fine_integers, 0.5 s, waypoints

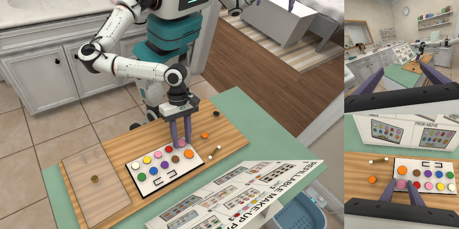R 527 -412 41, 40 -12 -91, -27 -96 1, 41. L 393 249 338, 49 -85 -19, -87 -49 -2, 128. Base. Camera 765 -779 706, -41 50 -76, 68 72 10
52678,-41166,4145,29838,-4056,6430,4115,39285,24872,33820,17466,-10363,14634,12800,0,0,0

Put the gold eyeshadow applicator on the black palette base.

53517,-40511,6367,29456,-5389,6402,2615,39284,24871,33819,17467,-10363,14634,12800,-4,0,-3
